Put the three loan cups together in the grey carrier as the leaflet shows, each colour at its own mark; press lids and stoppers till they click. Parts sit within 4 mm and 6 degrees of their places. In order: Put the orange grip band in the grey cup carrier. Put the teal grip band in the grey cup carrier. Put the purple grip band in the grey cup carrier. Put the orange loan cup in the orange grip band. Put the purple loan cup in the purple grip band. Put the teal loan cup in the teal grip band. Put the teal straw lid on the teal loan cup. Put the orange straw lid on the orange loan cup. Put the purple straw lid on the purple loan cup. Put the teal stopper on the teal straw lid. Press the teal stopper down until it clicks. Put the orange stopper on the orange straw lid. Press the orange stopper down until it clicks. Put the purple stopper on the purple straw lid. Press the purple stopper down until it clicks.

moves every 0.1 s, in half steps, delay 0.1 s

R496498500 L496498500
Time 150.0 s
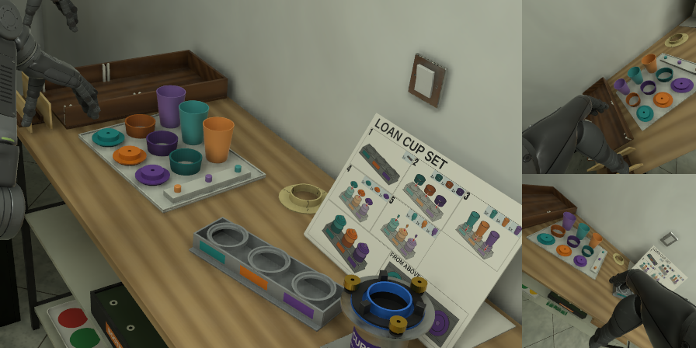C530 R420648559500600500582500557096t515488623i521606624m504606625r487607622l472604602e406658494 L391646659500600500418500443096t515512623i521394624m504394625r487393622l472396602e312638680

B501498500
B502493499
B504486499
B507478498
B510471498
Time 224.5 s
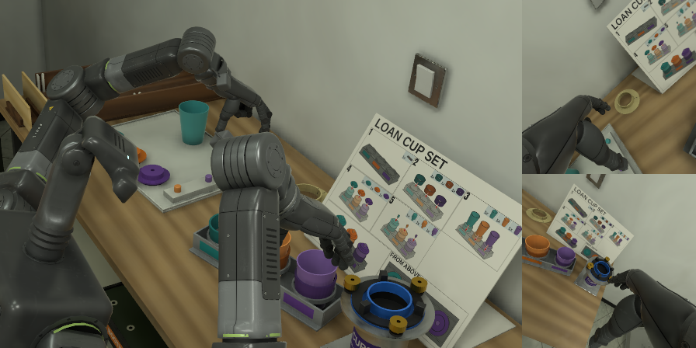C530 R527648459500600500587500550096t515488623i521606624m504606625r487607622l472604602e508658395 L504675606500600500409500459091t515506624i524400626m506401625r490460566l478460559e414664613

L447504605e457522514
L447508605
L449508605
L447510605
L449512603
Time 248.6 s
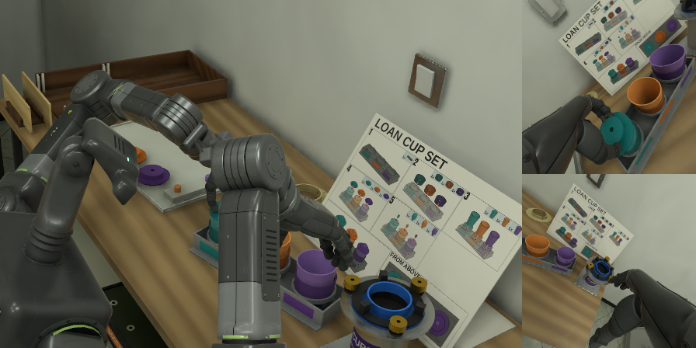C530 R527649459500600500587500550096t515488623i521606624m504606625r487607622l472604602e508658395 L502690557501600499409501458045t515483624i524423625m506424625r490458556l478458551e430662607

L496528500
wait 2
L496514500t501489499i500506500m500505499
L496502500t500499500i500500501m500501500
L496498500t500501500i500499500m500499500
Lt500501500i500498500m500498500
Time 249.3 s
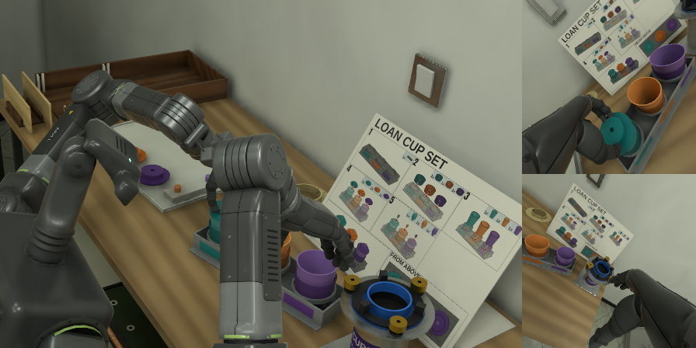C530 R527649459499600500587500550096t515488623i521606624m504606625r487607622l472604602e508658396 L502690557500600500409500458047t515485624i524423626m506423625r490458556l478458551e430662606

L494498498t500501500i500497500m500498500
L496492500t500502500i500497500m500497500
L496476500t500508500i500492500m500491500r500500502l500501501
L494460502t500507500i500494500m500493500r500502506l501502505
L483456519l500501504
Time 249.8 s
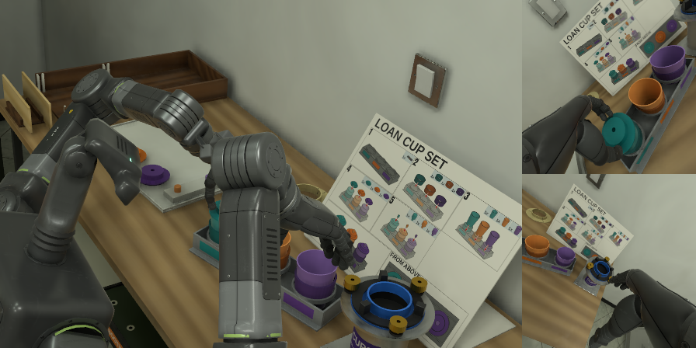C530 R527648459500600500587500550096t515488623i521606624m504606625r487607622l472604602e508658396 L501687557500600500409500458060t515490624i524415626m506416625r490458558l478459552e430661606

L470464538r500500503l500501502
L455478558r500500502l500500502e443512529
L446492571r500500502e430520534
L436500583r500501503e416532538
L430508590r500500502l500500502e410542537
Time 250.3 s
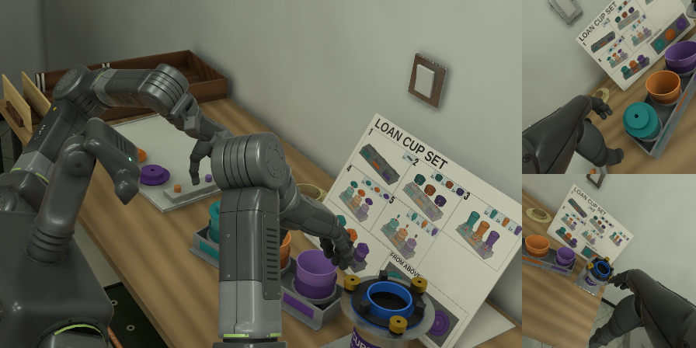C530 R527648459500600500587500550096t515488623i521606624m504606625r487607622l472604602e508658395 L494681568500600500409500458064t515493624i524414626m506414625r490460563l478460557e419662610

L429510592r500500502
L429514592
L429514594l501500501
L429514592
L427516592
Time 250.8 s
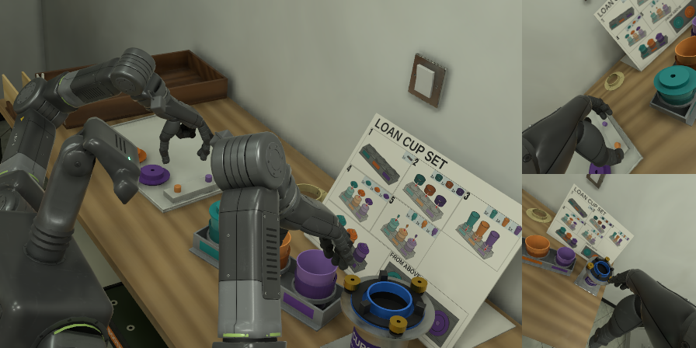C530 R527648459500600500587500550096t515488623i521606624m504606625r487607622l472604602e508658395 L474684594500600500409500459064t515493624i524414626m506414625r490460566l478460559e395674618

L429518592
L429520592
L429522592
L430524590
L432526590
